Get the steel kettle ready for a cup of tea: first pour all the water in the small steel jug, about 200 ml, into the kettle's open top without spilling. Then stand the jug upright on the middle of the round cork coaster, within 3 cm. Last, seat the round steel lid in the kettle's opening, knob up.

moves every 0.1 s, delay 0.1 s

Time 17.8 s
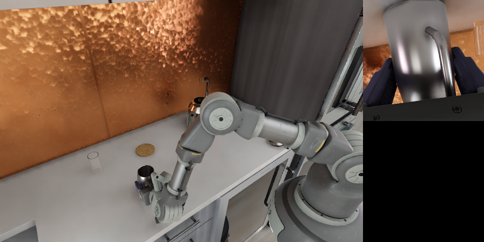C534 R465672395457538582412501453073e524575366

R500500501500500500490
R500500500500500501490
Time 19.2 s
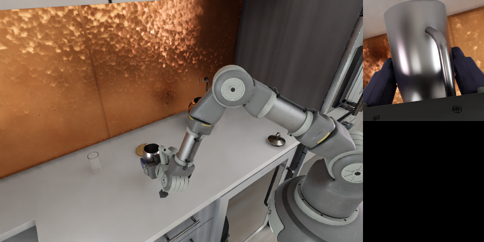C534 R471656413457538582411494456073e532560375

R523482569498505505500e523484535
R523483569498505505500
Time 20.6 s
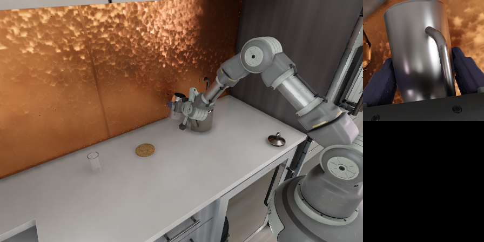C534 R495638491461536585409470471073e560550409

R526489549494499517500e544507537
R524493535493496520500e551508538
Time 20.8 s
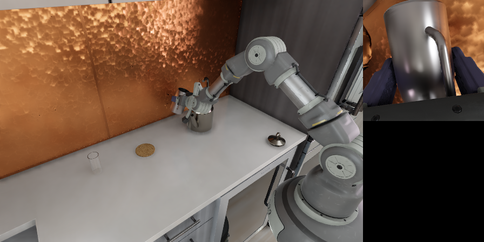C534 R499636500459536584411463473073e564551414

R522496522492494522500
R518499509492492522500
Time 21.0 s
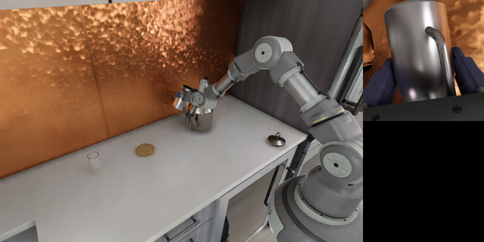C534 R503635506454535582416453473073e572552420

R515500501493492521500
R511500498494493518500
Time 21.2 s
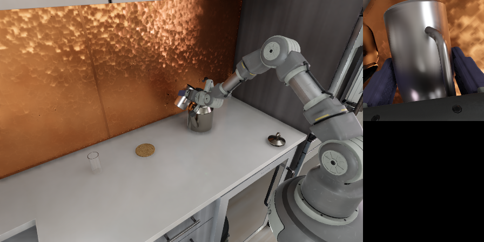C534 R506636507446532578424442472073e580553425

R508499498496495514500
R504499497497497509500
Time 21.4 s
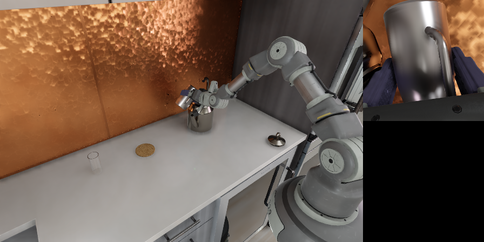C534 R509636507440529575432433471073e590556430

hold
hold
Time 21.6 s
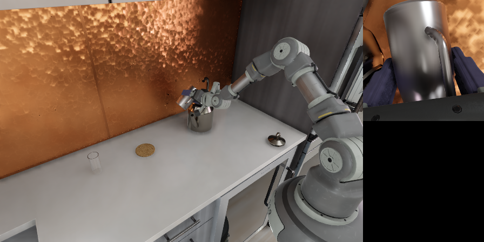C534 R509636507438528573435430471073e592557431

R500499499
hold
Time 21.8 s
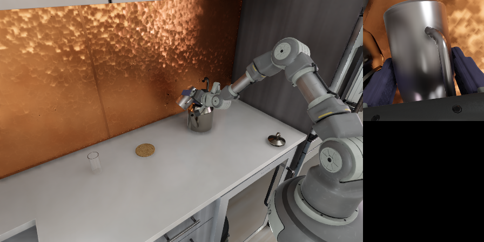C534 R509636507438527573435430471073e592557431

hold
R501497500499499504500
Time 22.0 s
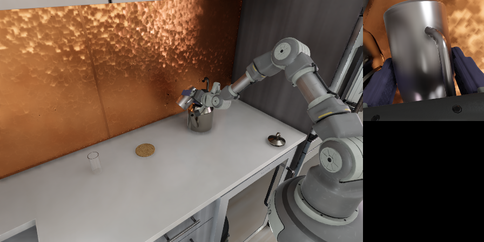C534 R509636507438527573435429471073e593557431

R502496500497498508500
R504494500495497513500
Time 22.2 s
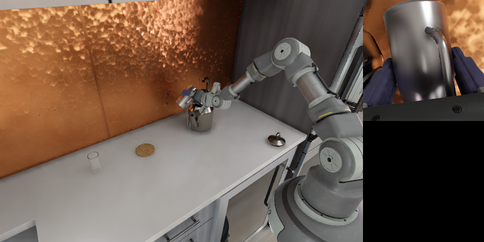C534 R509636507437527573436428472073e593557431

R505492500493497516500
R505491500493497517500
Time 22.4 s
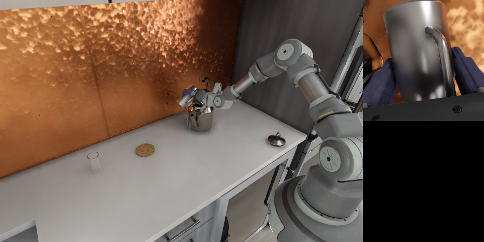C534 R510635507434524571442423473073e596559433

R505492499492497516500
R504493499493497515500
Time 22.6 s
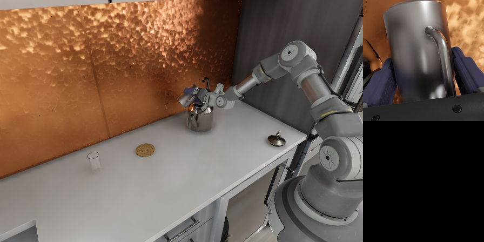C534 R510634507431521569450417475073e601561435

R504494499493497514500
R503495499494497513500
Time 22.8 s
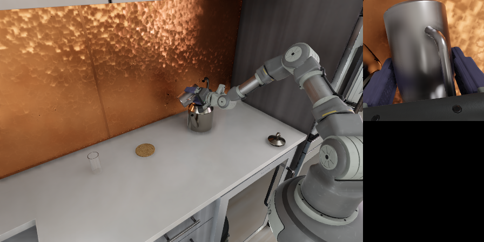C534 R511633507428518567459411479073e607564437

R502496499494497512500
R502497499494497511500
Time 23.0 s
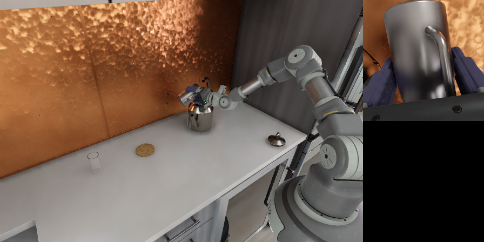C534 R511632507425515565465408482073e610567438

R501497498495497510500
R501497498495498509500
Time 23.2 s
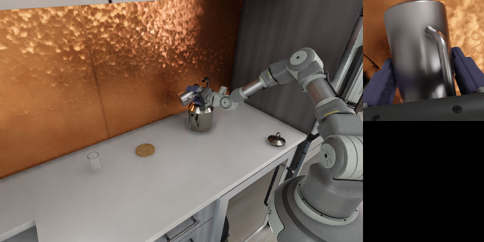C534 R512632507424513564470406484073e612568438

R501497498495498509500
R501497498495498509500
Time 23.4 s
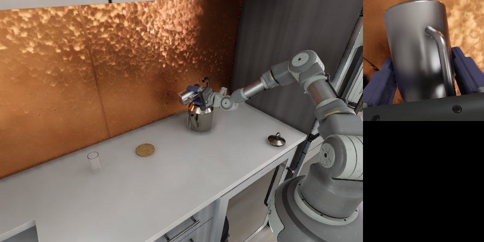C534 R512632507422511562476404486073e615571439

R501497498495498509500
R502497499496498508500
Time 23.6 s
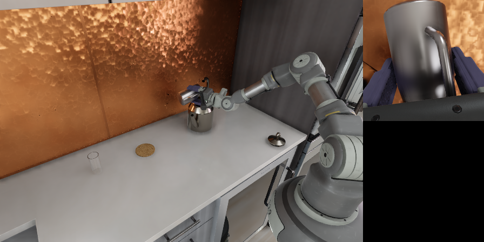C534 R512632506421509561481403489073e617574440

R501497499496498508500
R501498499496498508500
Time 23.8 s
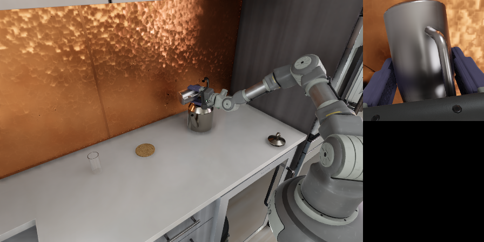C534 R512631506420507560484402491073e618574440

R502498499495498508500
R502499499495499508500
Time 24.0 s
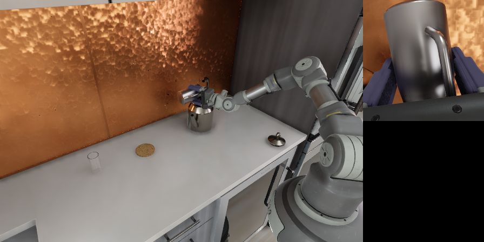C534 R512631506420505559488401493073e619577441

R502499499495499508500
R501498499496498508500
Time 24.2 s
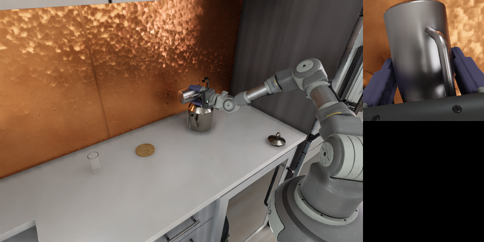C534 R512631506419504558492400496073e621579441

R501498499496498507500
R502498499496498507500
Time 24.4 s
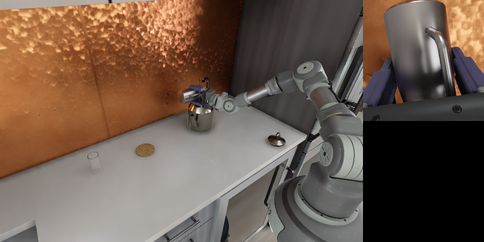C534 R512631506418501557498400499073e623582441

R502498499495498507500
R503498499495498508500
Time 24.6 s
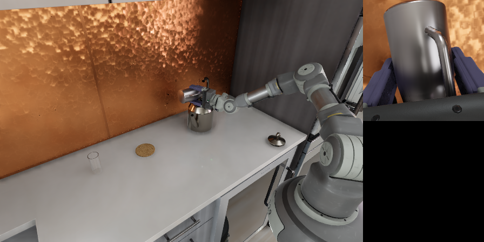C534 R512631506418500557500400500073e623583441

R503498500495498508500
R503498500495498508500
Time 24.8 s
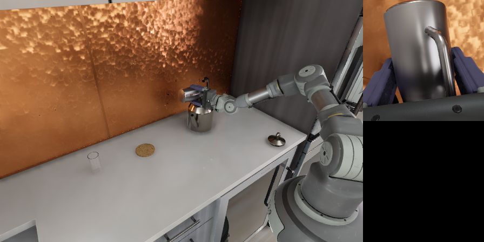C534 R513631506417498556505400503073e625585442

R503498500495498508500
R504498501494498508500
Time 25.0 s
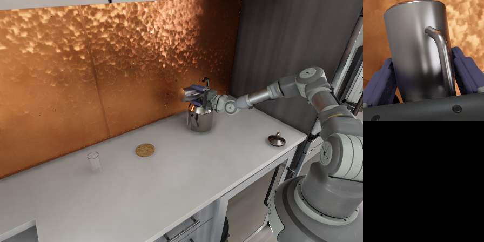C534 R513630506417496555509401506073e626587442

R504497501494498508500e511517500
R504496501494498509500e509516500
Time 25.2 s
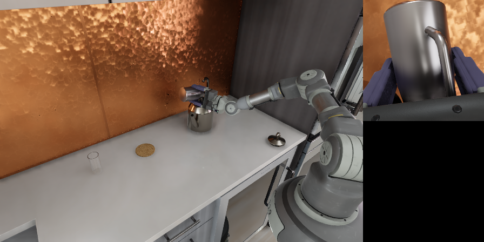C534 R514630506416494554513401510073e627589442

R504496501493498509500e511515499
R505495501494498509500e509513499
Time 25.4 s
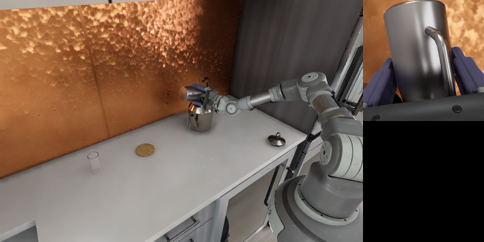C534 R514630506416492554518403513073e629592442

R505496501494498508500
R503496500496499506500
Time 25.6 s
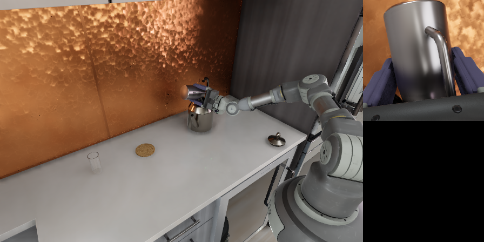C534 R515629507416490553522404517073e630594442

hold
hold
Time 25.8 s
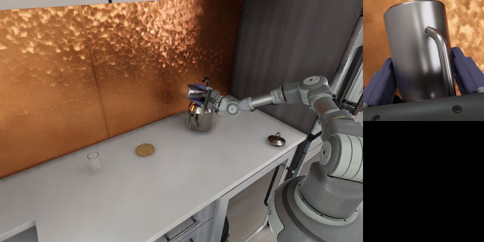C534 R516629507416488553526405520073e631595442

hold
hold
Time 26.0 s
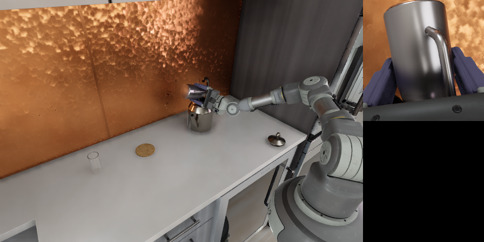C534 R516628507416488553526406520073e631596442

hold
hold
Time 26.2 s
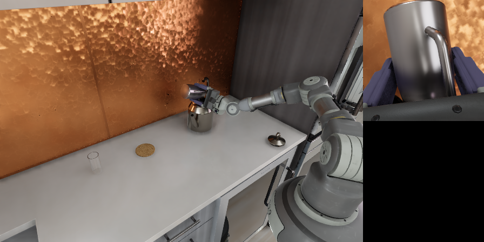C534 R516628507416488553526406520073e632596442

hold
R498500500502501498500
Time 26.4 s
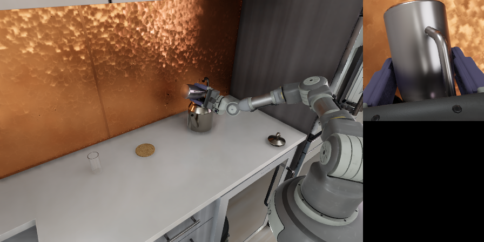C534 R516628507416488553526406520073e632596442

R496500500504503494500
R493499500506505490500
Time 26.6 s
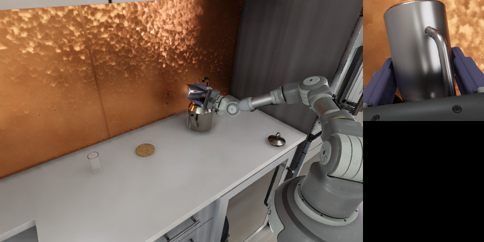C534 R516629507416488553525405519073e631595442

R490498499508507486500
R488497499510509484500
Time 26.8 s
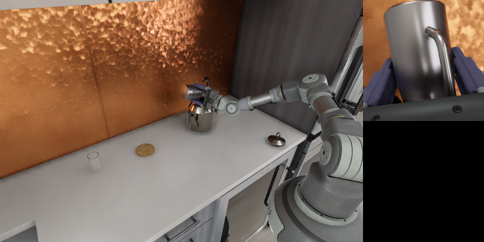C534 R514628507417492556518403513073e629591442

R487498499511510482500
R486498498512510481500
